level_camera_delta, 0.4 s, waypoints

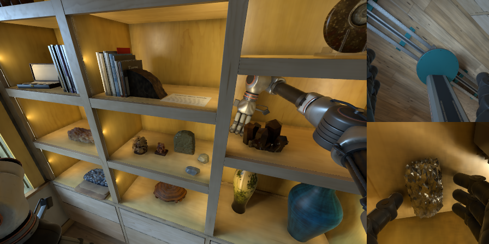R 265 340 641, -20 98 0, -35 -7 -93, 65, tips 0 -43 145, 23 41 146, 0 41 146, -23 40 146. L -295 454 172, 8 99 7, 96 -9 28, 126, tips 0 76 145, 23 -74 147, 0 -74 147, -23 -74 147. Base. Camera 1469, 0 43 90, 100 0 0

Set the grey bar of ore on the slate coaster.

R500500500500500500488t500506500i500493500m500493500r500493500 L500500500 B500500500
